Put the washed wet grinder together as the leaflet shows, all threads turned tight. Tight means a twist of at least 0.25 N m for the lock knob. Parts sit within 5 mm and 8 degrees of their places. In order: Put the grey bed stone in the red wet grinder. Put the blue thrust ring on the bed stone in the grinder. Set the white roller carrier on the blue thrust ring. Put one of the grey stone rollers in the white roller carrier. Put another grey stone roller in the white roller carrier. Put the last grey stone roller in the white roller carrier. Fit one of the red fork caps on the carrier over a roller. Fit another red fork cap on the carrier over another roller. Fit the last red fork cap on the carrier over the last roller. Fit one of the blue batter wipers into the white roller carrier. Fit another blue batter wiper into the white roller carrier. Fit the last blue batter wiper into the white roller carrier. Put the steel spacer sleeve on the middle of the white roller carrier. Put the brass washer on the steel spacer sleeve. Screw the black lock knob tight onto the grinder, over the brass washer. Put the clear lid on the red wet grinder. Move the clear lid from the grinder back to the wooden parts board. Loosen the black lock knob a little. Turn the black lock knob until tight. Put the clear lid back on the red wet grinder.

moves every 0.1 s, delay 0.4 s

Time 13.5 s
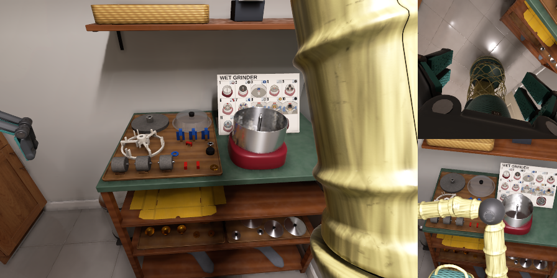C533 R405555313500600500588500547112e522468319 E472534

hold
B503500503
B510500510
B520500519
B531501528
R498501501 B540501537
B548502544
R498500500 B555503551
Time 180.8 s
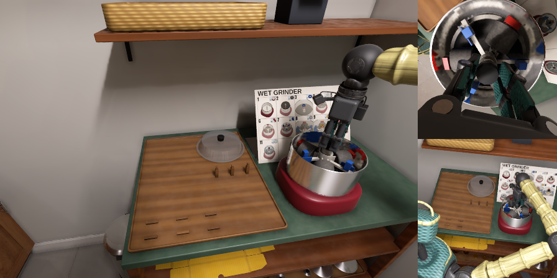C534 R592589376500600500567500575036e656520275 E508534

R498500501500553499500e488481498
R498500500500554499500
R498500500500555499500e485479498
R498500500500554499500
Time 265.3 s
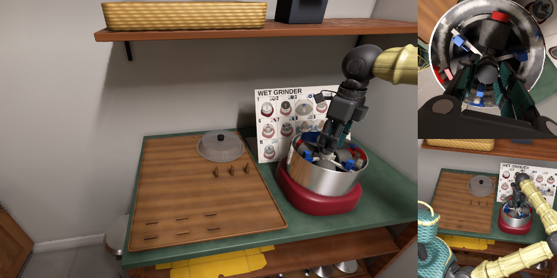C534 R592589376500600500582500557036e655518274 E508534

R499500500500551500500e491485497
R500500500500546500500
R500500500500539500500e492487498
R500500500500530500500
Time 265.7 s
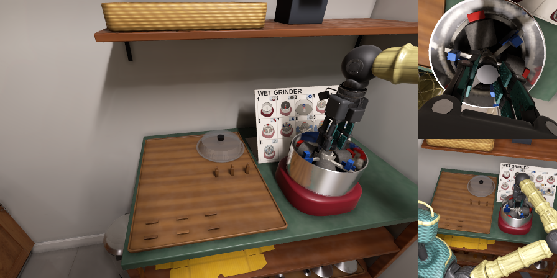C534 R592589376500600500600500506036e653514274 E508534

R500500500500523500500
R500500500500519500500e496494499
R500500500500518500500
R500500500500518500500
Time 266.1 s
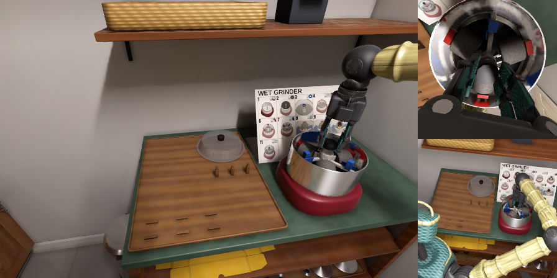C534 R592589376500600500583500444036e649508273 E508534

R500500500500518500500e496494499
R500500500500515500500
R500500500500510500500
R500500500500507500500
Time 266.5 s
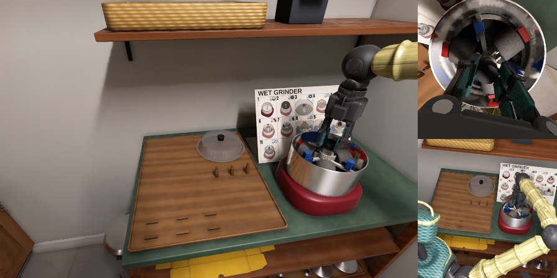C534 R592589376500600500563500422036e647504272 E508534

R500500500500506500500
R500500500500506500500
R500500500500507500500e500499499
R500500500500507500500
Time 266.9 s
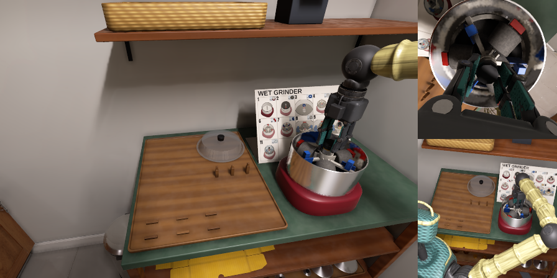C534 R592589376500600500547500412036e645502272 E508534

R500500500500498500500
hold
hold
hold
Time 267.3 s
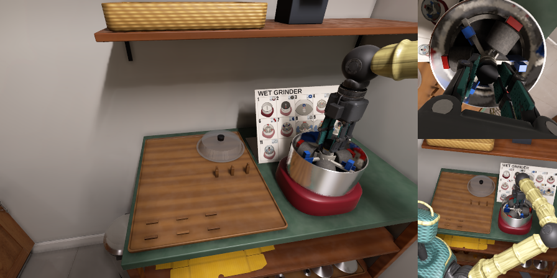C534 R592589376500600500539500408036e644501272 E508534

hold
R500500500500506500500
R500500500500511500500
R500500500500509500500
hold
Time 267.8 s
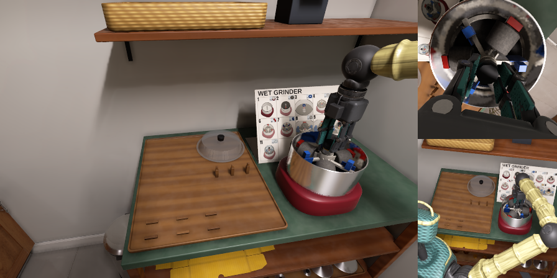C534 R592590376500600500541500409036e644501272 E508534

hold
R500500500500502500517
hold
hold
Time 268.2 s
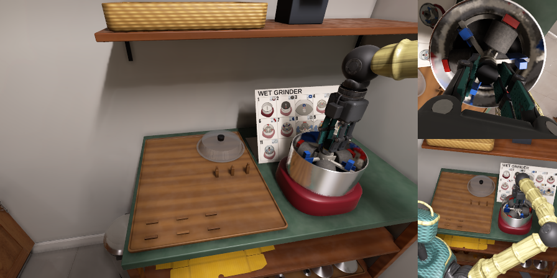C534 R592590376499600500532500405036e643500272 E508534

hold
hold
hold
hold
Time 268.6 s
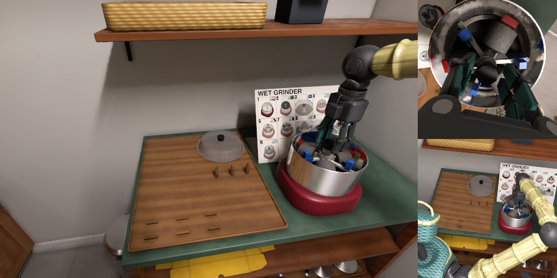C534 R592590376499600500531500405053e643500272 E508534

R498488499500500500494
R496477497500499500500
R487475492500498500500e497492493
R475480488500498500500e494491495
R461492492500497500500e485489506
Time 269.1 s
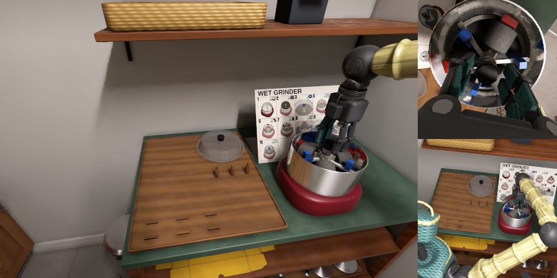C534 R592589376499600500531500405053e643500272 E508534

R449503499500496500500e477489519
R443512509500495500500e471491532
R444518519500495500500e467496540
R448520527500494500500e464501545
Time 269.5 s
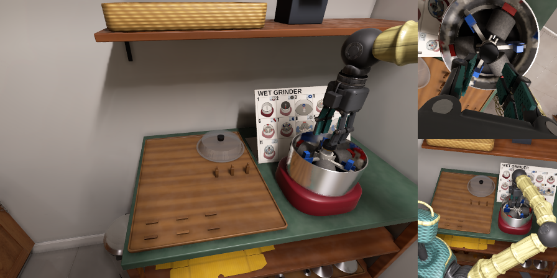C534 R584580373499600500533500406048e641496269 E508534

R450521533500493501500e463506547
R453520537500493501500e463510547
R455520540501493500500e463515546
R457520543501493500500e463519545
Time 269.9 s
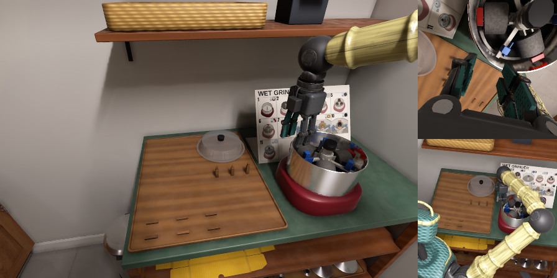C534 R560585378500600500540500409048e629492282 E508534

R460520544501494501500e462521543
R461519546501494501500e462523541
R463519547501494501500e461527540
R465519548501494500500e460530537
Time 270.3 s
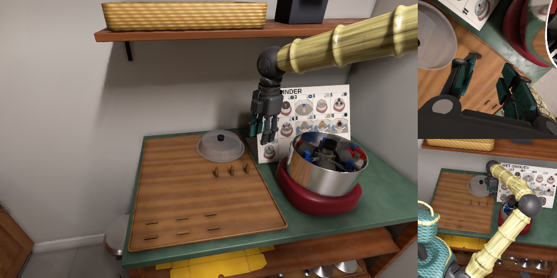C534 R540594394501600499550499413047e612496302 E508534

R468519547501495500500e460532534
R473517542502496500500e465529528
R479514535502497500500
R486512525
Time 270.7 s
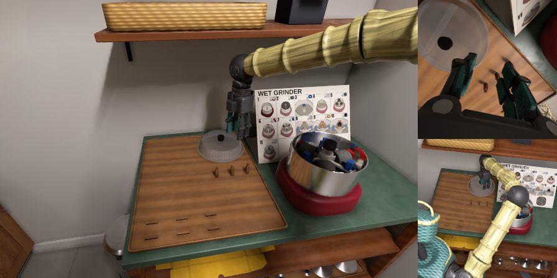C534 R523603414500600499558499418047e594506321 E508534

R492510516501499500500
R498506508
R500502503
hold
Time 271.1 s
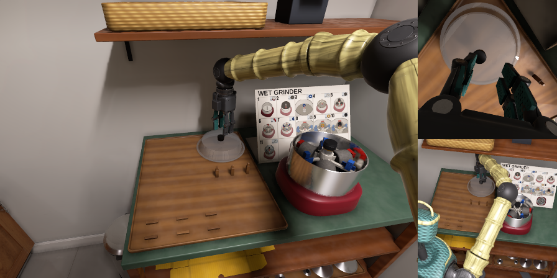C534 R512610431500600499562499422048e578519334 E508534

hold
hold
hold
R501499500
